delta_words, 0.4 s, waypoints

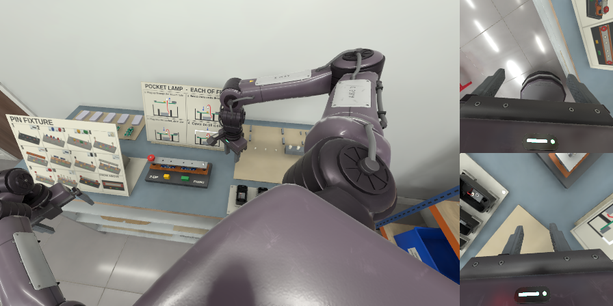R 10 575 437, 0 100 0, -65 0 76, 46. L -514 574 192, 0 100 0, 65 0 76, 110. Base. Head -49 52. Camera 680, 0 79 62, 100 0 0

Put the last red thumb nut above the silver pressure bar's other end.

R right 101 down 8 near 1 ccw 24 L right 0 tipaway 0 B500500500
